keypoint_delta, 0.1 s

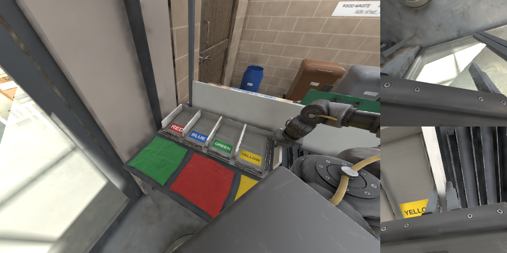R 488 555 439, 15 96 26, 87 0 -48, 12. L -531 311 -52, 0 100 0, -85 0 -52, 110. Base. Head -32 43. Camera 646, 0 68 73, 100 0 0

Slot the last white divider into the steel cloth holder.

R483515510510500495490500506 L500500500 B500500500 E501500
